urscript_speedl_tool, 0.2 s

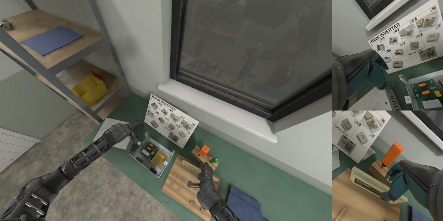R 218 797 30, 0 100 0, 48 0 87, 48, tips 15 15 125, 24 78 126, 6 79 125, -10 40 66. L -172 702 270, 0 100 0, -38 0 -93, 26, tips 15 -18 124, 15 -76 125, 6 -43 74, -10 -40 66. Base. Head 11 59. Camera 946, 0 86 52, 100 0 0

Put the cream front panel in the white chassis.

speedl(in_tool([-0.005, 0.030, 0.067, 0.00, 0.00, -0.06]), a=5) # right
rq_move(126) # right
set_thumb([0.000, 0.000, 0.000]) # right
set_index([0.000, 0.000, 0.000]) # right
set_middle([0.000, 0.000, 0.000]) # right
set_ring([0.000, 0.000, 0.000]) # right
speedl(in_tool([0.000, 0.000, 0.000, 0.00, 0.00, 0.00]), a=5) # left
rq_move(185) # left
set_thumb([0.000, 0.000, 0.000]) # left
set_index([0.000, 0.000, 0.000]) # left
set_middle([0.000, 0.000, 0.000]) # left
set_ring([0.000, 0.000, 0.000]) # left
set_base([0.000, 0.000, 0.00])
set_head([0.00, 0.00])
